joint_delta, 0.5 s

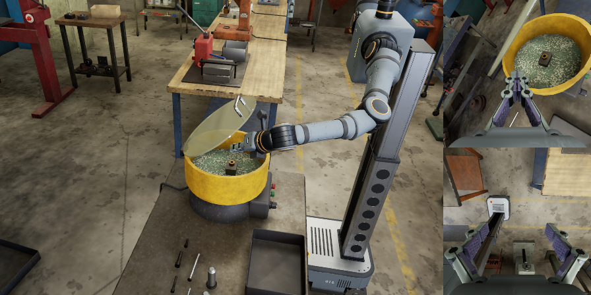R joints 4 147 109 146 -78 11, 400 -335 555, 0 0 -100, 0 -100 0, 106. L joints 18 68 56 113 -77 -107, 536 570 343, 62 -51 -60, -78 -46 -42, 0. Torso joints 931. Camera 437 1522 997, 12 -82 -56, -99 -17 3

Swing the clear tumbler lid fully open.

R501496500496499501501 L681421527265500698500
